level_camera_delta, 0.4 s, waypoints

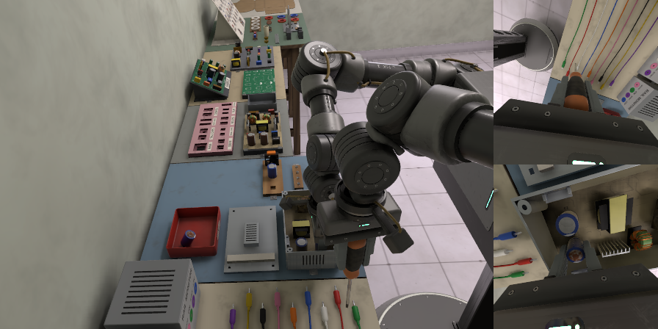R 115 744 611, 0 100 0, 3 0 100, 29. L 125 510 386, 0 100 0, -99 0 -14, 29. Camera 782, -6 61 79, 100 10 0

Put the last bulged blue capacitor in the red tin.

R500496500500500500471 L500500500500500500471
